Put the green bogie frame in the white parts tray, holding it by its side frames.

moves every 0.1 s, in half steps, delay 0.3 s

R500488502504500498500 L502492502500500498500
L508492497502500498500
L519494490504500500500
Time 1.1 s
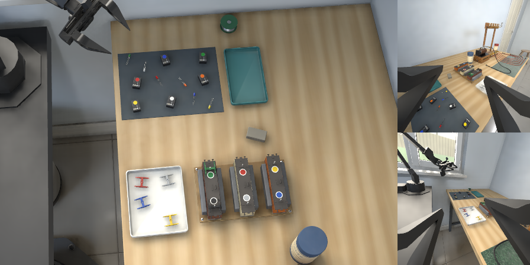C567 R442795292528509596590462477066 L465792422574518435433526431066

L535500476508502503500
L552506460513506509500
L566514444519512512500
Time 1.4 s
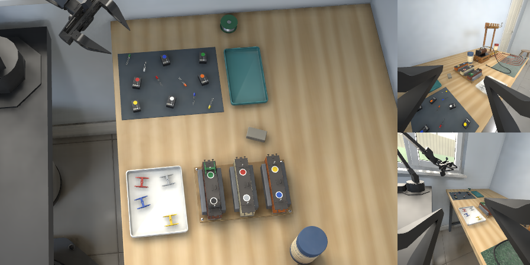C567 R442795292528509596590462477066 L465792422574518435433526431066

L577518433524516517500
L584522424528518519500
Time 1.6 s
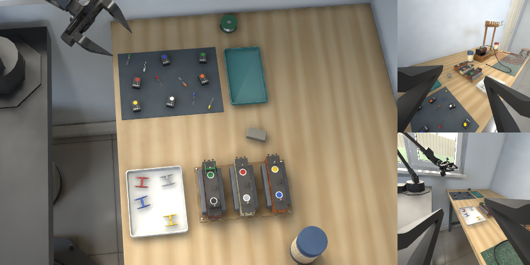C567 R442795292528509596590462477066 L467793419573521435432527432066

L586520422533520520500
L584520424535520520500
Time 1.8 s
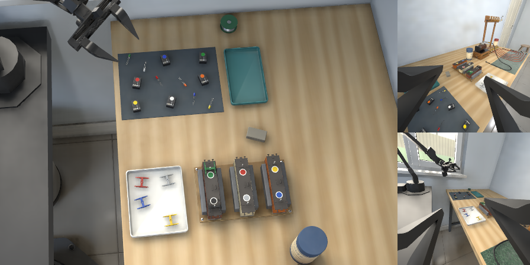C567 R442795292528509596590462477066 L474796413568530433427526437066

L580520426535522520500
L577522431533522520500
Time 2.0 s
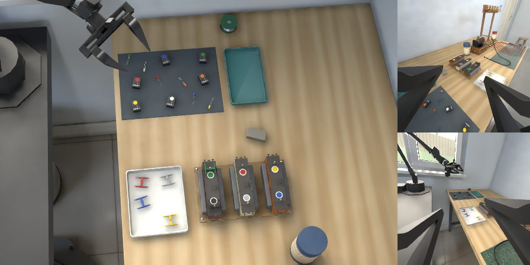C567 R442795292528509596590462477066 L480799407562540432422525443066

L575524431533524520492
L573524433533524520500
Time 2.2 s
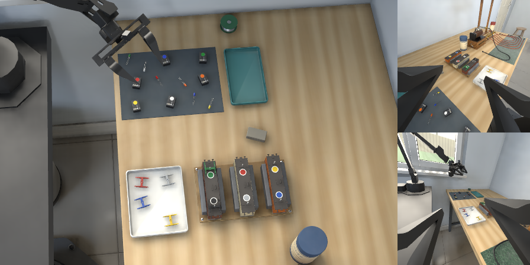C567 R442795292528509596590462477066 L485800402556548433418524448066

L571524433535524520491
L571528435535524520500
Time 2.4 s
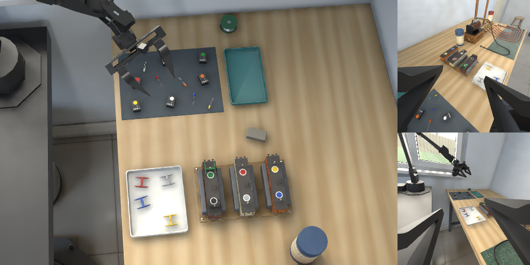C567 R442795292528509596590462477066 L490803397548558434413521455066

L571530435533526520492
L571538435533524520500
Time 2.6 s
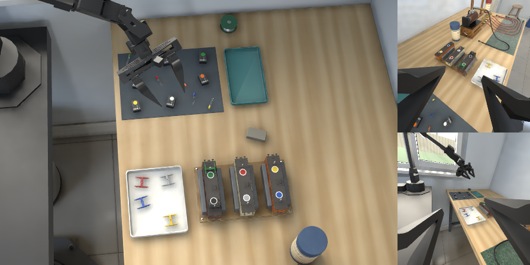C567 R442795292528509596590462477066 L496806391539566436409518462049

L573544433533524520500
L569552436530520519500
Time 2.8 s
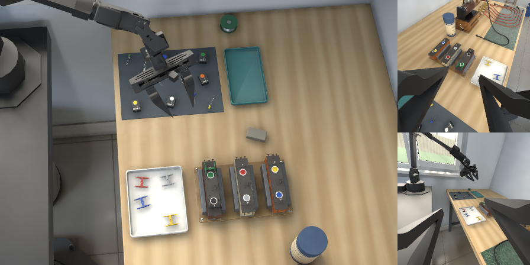C567 R442795292528509596590462477066 L501809386530575441406514469041

L564558440526518515500
L553558452517514508500
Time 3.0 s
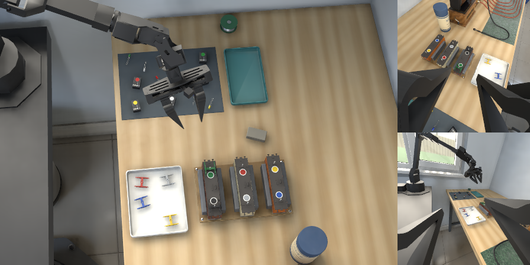C567 R442795292528509596590462477066 L509815380518583448403508478041

L542556463
L529552474504504498500
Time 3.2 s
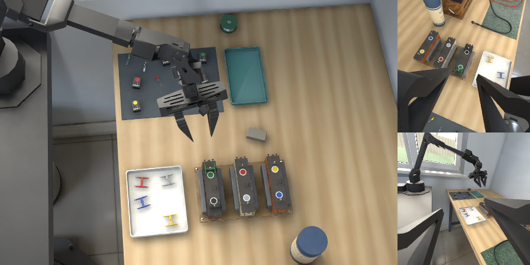C567 R442795292528509596590462477066 L512819376512587452402504483041

L516550484502502500500
L509538489
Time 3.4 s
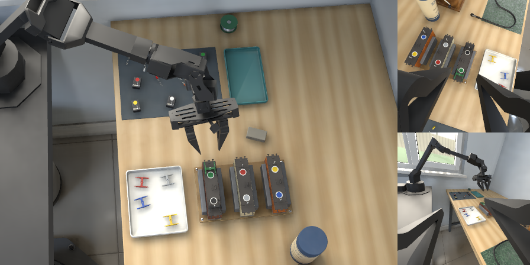C567 R442795292528509596590462477066 L516826372507590456401501487041

L507524493
hold
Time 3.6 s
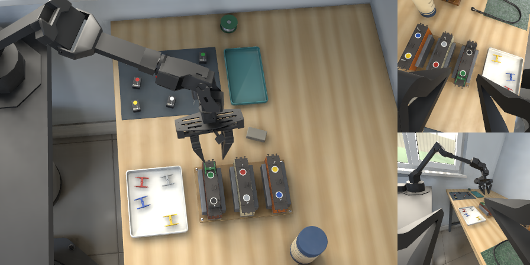C567 R442795292528509596590462477066 L518832370505590458401500488041

L506490497498500496500
L506482497
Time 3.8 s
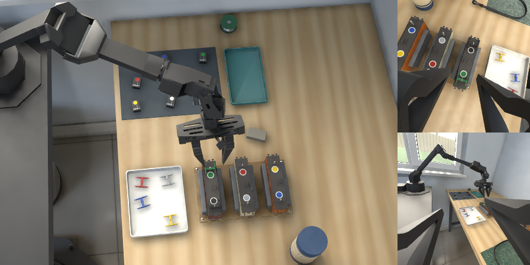C567 R442795292528509596590462477066 L518836370505591458401500488041

hold
hold
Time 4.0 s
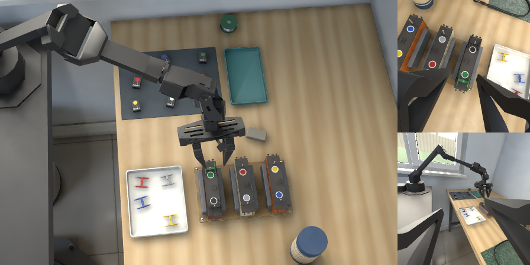C567 R442795292528509596590462477066 L519837370505591458401500488041

L506480497
hold
L504478502497500494500
L501476508499502492500
L496494515502506496500
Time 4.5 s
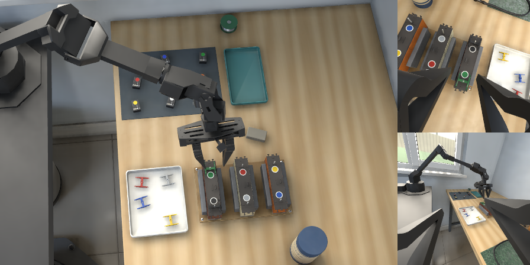C567 R442795292528509596590462477066 L518837370505591458401500489041

L492518519506510501500
L494528519506510503500
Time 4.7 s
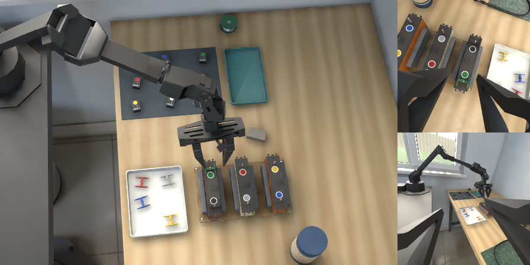C567 R442795292528509596590462477066 L518838370505591458401500489041

L497538512
L501534506
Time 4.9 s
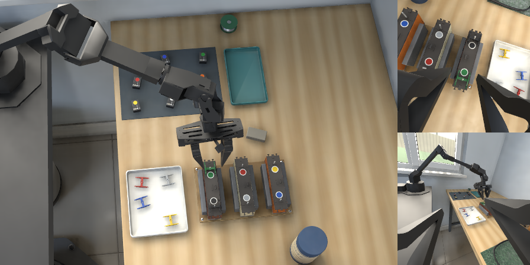C567 R442795292528509596590462477066 L517840371503591459400500492041

L502522502500502498500
L504514500
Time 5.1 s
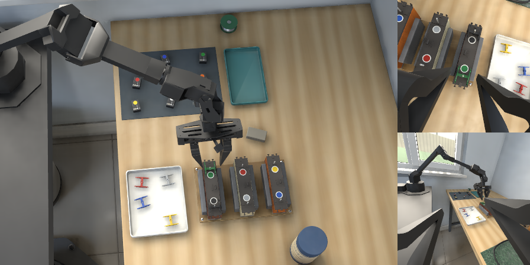C567 R442795292528509596590462477066 L516844373500592461400498494041

L502510500
L504500498498500496500
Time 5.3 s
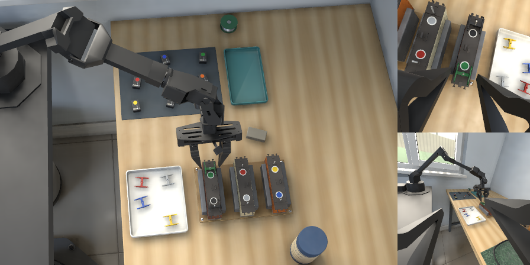C567 R442795292528509596590462477066 L516847373500592462400498495041

L506486497
L508480497
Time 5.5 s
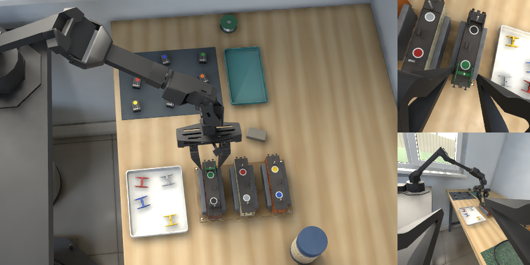C567 R442795292528509596590462477066 L516848373500592462400498495041

L506478497498500496500
hold
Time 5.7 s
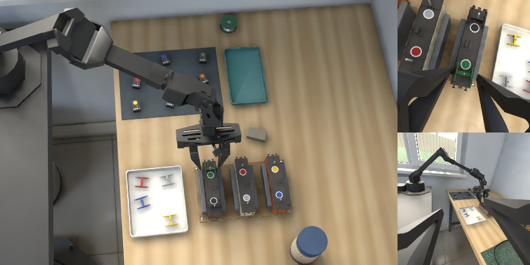C567 R442795292528509596590462477066 L516849373500592462400498495041

hold
L508474499495500494497
L508470501493500495500
L508470501493500495497
hold
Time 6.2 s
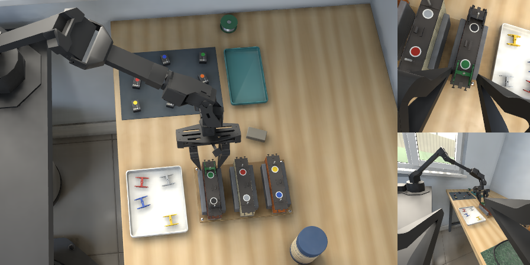C567 R442795292528509596590462477066 L516849373500592462400498495039

L510470499495498494497
hold
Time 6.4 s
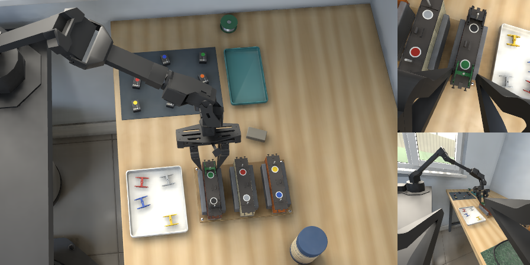C567 R442795292528509596590462477066 L516849373500592461400498496036

L508470497497500494497
hold
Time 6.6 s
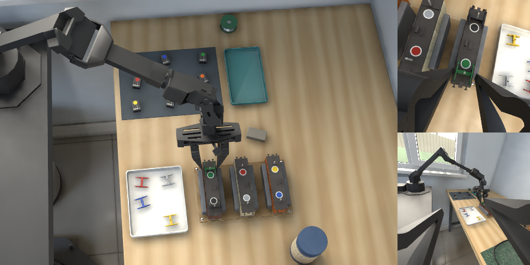C567 R442795292528509596590462477066 L516849373500592460400498496033

L508470499497500494497
hold
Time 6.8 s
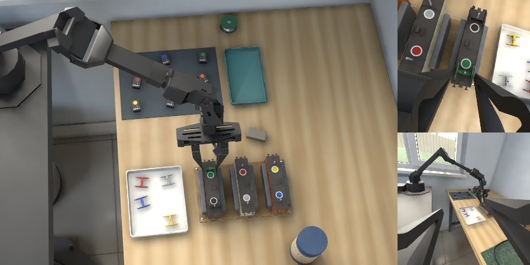C567 R442795292528509596590462477066 L516849373500592460400497495030

L508470499497500494497
hold
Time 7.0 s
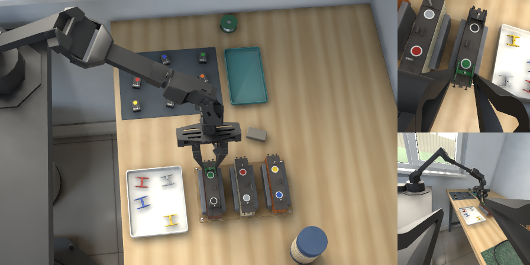C567 R442795292528509596590462477066 L516849373500592460400497495027

hold
hold
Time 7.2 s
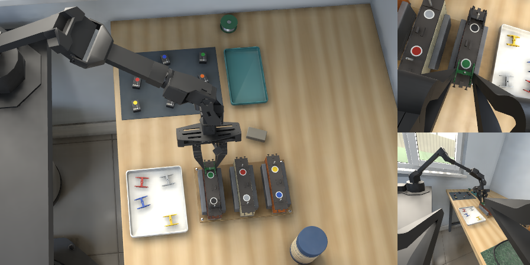C567 R442795292528509596590462477066 L516849373500592460400498495026

hold
L506462497
L506454497
L510444497497500490500
L514434496497498488500
L516426496
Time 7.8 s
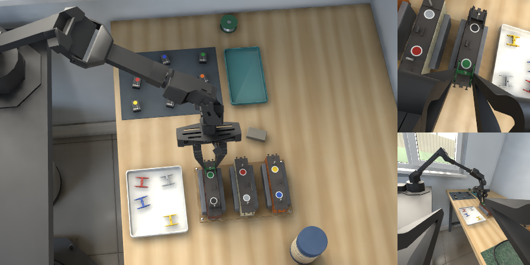C567 R442795292528509596590462477066 L516849373499592460400497495026

L514424496
L512424497
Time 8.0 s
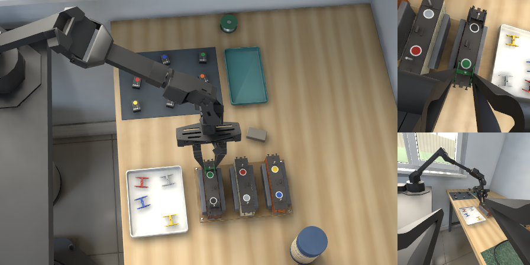C567 R442795292528509596590462477066 L516849373499592460400497495026

L511422495
L513426494
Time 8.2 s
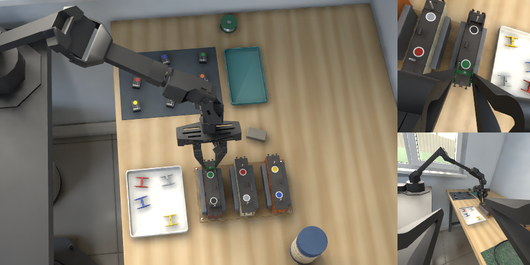C567 R442795292528509596590462477066 L516847373500592460400498495026

hold
hold
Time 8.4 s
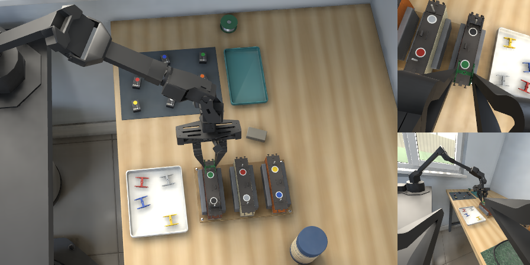C567 R442795292528509596590462477066 L516845373500592460400497495026

hold
L501446488497498490500
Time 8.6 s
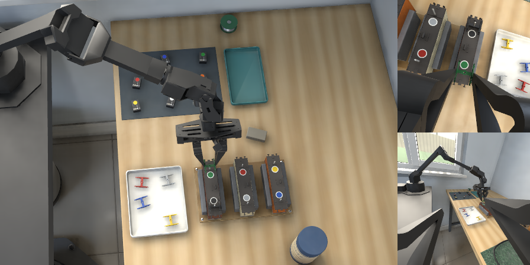C567 R442795292528509596590462477066 L516844373500592460400497495026

L488448481497494490500
L466446468497488490500
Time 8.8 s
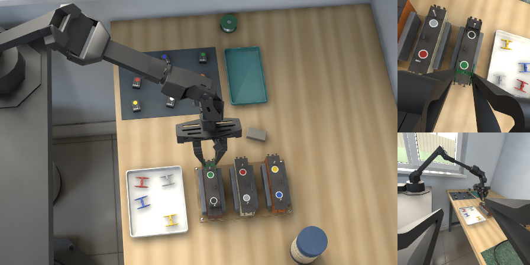C567 R442795292528509596590462477066 L516843373500592460400497495026

L448444454495484493500
L433446439495478493500
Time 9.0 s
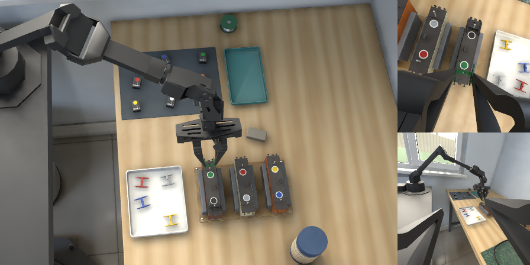C567 R442795292528509596590462477066 L515843373500592460400498493026

L422454435495474491500
L422468435497472490500
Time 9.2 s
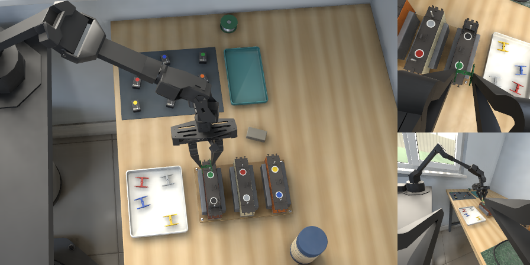C567 R442795292528509596590462477066 L510842370503592460401497487026

L427486442497474490500
L438518455497478494500
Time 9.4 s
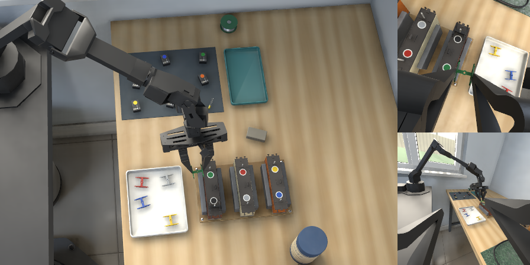C567 R442795292528509596590462477066 L505841366505592460402497481026

L450544468498482498500
L465552478498486498500
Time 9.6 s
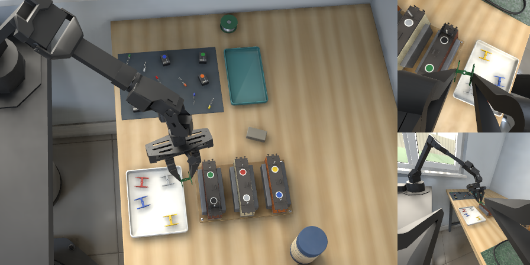C567 R442795292528509596590462477066 L496843360509592461404498472026

L478548482
L488550487500496498500
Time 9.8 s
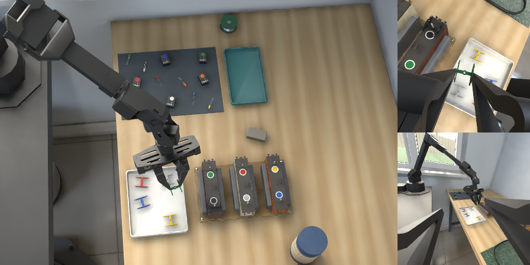C567 R442795292528509596590462477066 L492847358510592462405497468026

L495546491
L499538494
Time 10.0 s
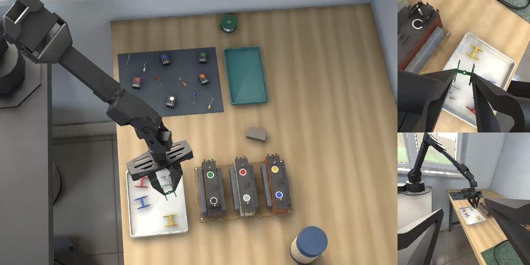C567 R442795292528509596590462477066 L490851357512592462406498465026

L502530496
L504522498
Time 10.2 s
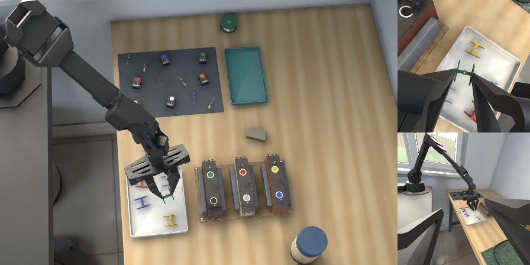C567 R442795292528509596590462477066 L489856356512592462406498465026

L504516498
L508502497498500496500
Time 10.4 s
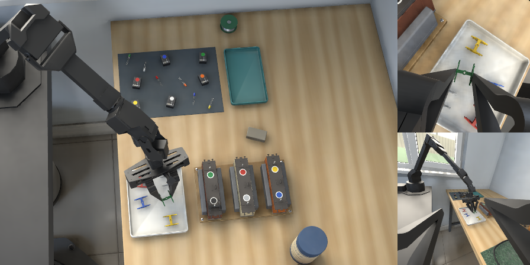C567 R442795292528509596590462477066 L489859356512592462406498465026

L510494497
L508492497498500496500
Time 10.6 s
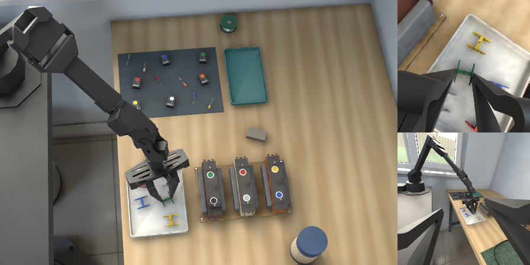C567 R442795292528509596590462477066 L490860356512592462406498465026

hold
hold
